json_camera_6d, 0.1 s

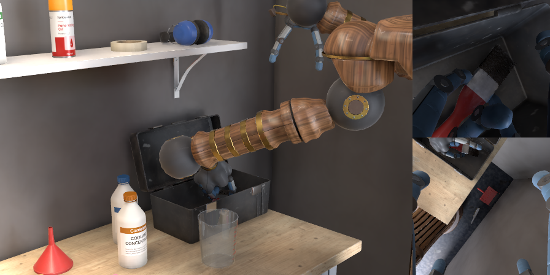R 312 -273 2012, -14 95 28, 81 -5 58, 195, tips 0 -110 179, 109 0 179, 0 109 179, -109 0 179. L 48 208 2080, 21 65 73, 29 -75 59, 69, tips 0 115 178, 34 -1 188, 0 26 114, -32 -1 187. Camera 1708, -1 -97 -26
{"right": {"position": [0.312, -0.273, 2.012], "rotation": [-0.567, -0.309, 0.763, 0.811, -0.052, 0.582], "gripper": 0.195, "thumb": [0.000, -0.110, 0.179], "index": [0.109, 0.000, 0.179], "middle": [0.000, 0.109, 0.179], "ring": [-0.109, 0.000, 0.179]}, "left": {"position": [0.048, 0.208, 2.080], "rotation": [-0.935, -0.085, 0.344, 0.287, -0.751, 0.595], "gripper": 0.069, "thumb": [0.000, 0.115, 0.178], "index": [0.034, -0.001, 0.188], "middle": [0.000, 0.026, 0.114], "ring": [-0.032, -0.001, 0.187]}}

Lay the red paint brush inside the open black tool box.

{"right": {"position": [0.313, -0.272, 2.012], "rotation": [-0.567, -0.309, 0.763, 0.811, -0.051, 0.582], "gripper": 0.195, "thumb": [0.000, -0.110, 0.179], "index": [0.109, 0.000, 0.179], "middle": [0.000, 0.109, 0.179], "ring": [-0.109, 0.000, 0.179]}, "left": {"position": [0.048, 0.238, 2.087], "rotation": [-0.939, -0.086, 0.334, 0.281, -0.752, 0.596], "gripper": 0.069, "thumb": [0.000, 0.114, 0.178], "index": [0.022, -0.001, 0.184], "middle": [0.000, 0.026, 0.114], "ring": [-0.021, -0.001, 0.183]}}
